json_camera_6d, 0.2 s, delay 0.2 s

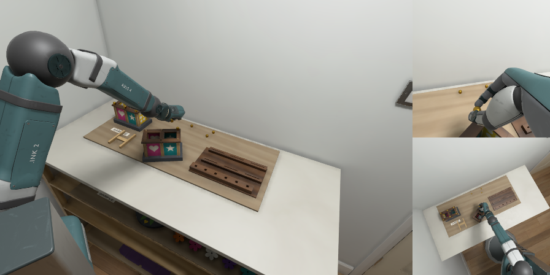R -149 -80 979, -29 32 90, 90 -25 37, 3, tips 15 34 125, 16 59 126, 7 45 63. Base. Camera 724, 4 -79 -62
{"arm": {"position": [-0.149, -0.080, 0.979], "rotation": [-0.341, -0.916, 0.212, 0.895, -0.248, 0.370], "gripper": 0.003, "thumb": [0.015, 0.034, 0.125], "index": [0.016, 0.059, 0.126], "middle": [0.007, 0.045, 0.063]}, "base": [0.000, 0.000, 0.000]}

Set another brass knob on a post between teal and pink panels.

{"arm": {"position": [-0.194, -0.056, 0.988], "rotation": [-0.383, -0.903, 0.194, 0.867, -0.278, 0.413], "gripper": 0.000, "thumb": [0.016, 0.039, 0.124], "index": [0.017, 0.055, 0.125], "middle": [0.007, 0.044, 0.064]}, "base": [0.000, 0.000, 0.000]}
